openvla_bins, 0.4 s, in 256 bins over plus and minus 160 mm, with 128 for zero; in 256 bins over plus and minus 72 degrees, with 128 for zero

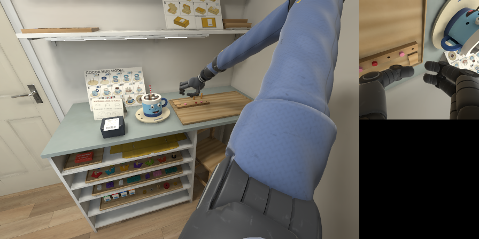R 40 -183 1097, -52 38 76, -85 -30 -44, 20, tips 0 -22 159, 15 20 160, -15 20 160. Base. Head -60 32. Camera 560, 0 -85 -53

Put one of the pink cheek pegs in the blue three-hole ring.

168 121 158 102 150 126 33 128 128 128 128 128 128 128 128 128 128 128 128 128 128
